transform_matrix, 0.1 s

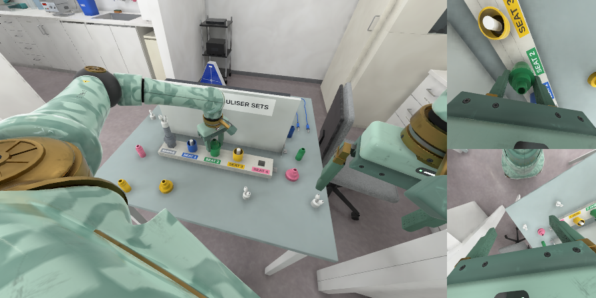R 343 -49 331, 0 0 -100, -12 99 0, 110. L 460 370 79, 1 1 -100, -97 26 0, 49. Base. Head 39 48. Camera 118 49 577, 52 42 -74, 63 -78 0
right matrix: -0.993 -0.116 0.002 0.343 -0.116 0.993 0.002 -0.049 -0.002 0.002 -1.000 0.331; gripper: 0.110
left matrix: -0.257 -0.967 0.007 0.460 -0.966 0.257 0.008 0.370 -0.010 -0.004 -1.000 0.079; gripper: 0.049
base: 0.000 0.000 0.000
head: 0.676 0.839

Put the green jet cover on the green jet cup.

right matrix: -0.993 -0.116 0.001 0.344 -0.116 0.993 0.001 -0.048 -0.001 0.001 -1.000 0.330
left matrix: -0.252 -0.968 0.005 0.460 -0.968 0.252 0.001 0.371 -0.002 -0.005 -1.000 0.075; gripper: 0.039
